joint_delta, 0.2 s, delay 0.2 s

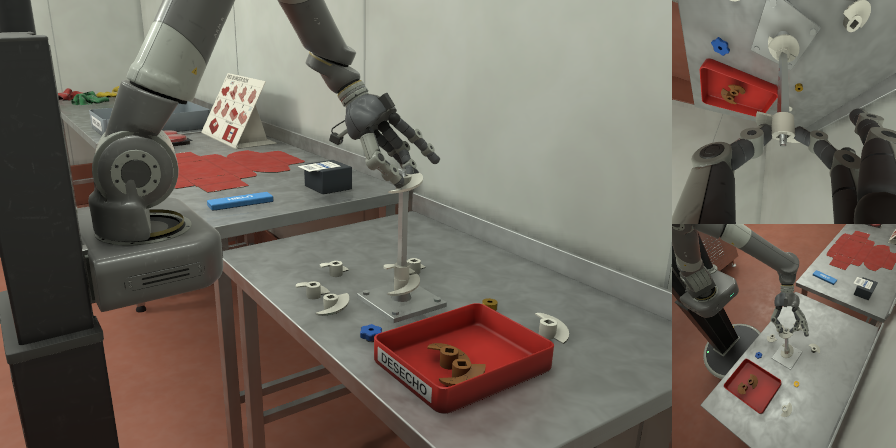R joints 13 23 41 113 -81 75 13, 587 35 288, 29 -51 -81, 89 46 3, 26, tips 0 -27 175, 30 94 176, 0 22 178, -30 95 176. Torso joints 741. Camera -141 -956 610, 47 82 -33, 86 -50 -1

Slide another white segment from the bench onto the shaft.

R475583474526419463620485t500515495i500500500m500477491r500500500
